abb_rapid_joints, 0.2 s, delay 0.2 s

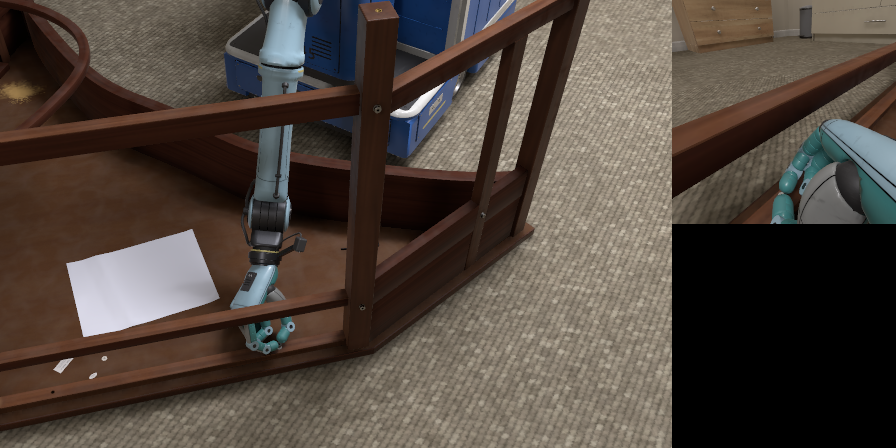R joints -19 100 36 19 -10 -25 57, 973 314 44, 14 58 -80, 97 -24 0, 0, tips 20 44 128, 22 66 130, 8 52 83, -11 48 74, -25 47 67. Camera 1666 823 1287, -60 -34 -72, -51 86 2
MoveAbsJ [-19.0,100.3,35.7,18.7,-10.3,-24.8,56.8], vmax, fine, tool0;
g_MoveTo 0.0;
Set_thumb [20.3,43.5,128.3];
Set_index [22.0,65.5,129.9];
Set_middle [7.6,52.3,82.8];
Set_ring [-11.5,47.6,73.6];
Set_little [-24.7,47.3,66.5];

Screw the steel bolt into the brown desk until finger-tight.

MoveAbsJ [-26.8,100.6,31.1,25.6,41.8,-30.9,31.1], vmax, fine, tool0;
Set_thumb [22.4,57.4,121.2];
Set_index [24.6,53.1,122.5];
Set_middle [7.6,52.3,77.3];
Set_ring [-11.4,48.6,69.2];
Set_little [-24.8,47.7,62.1];
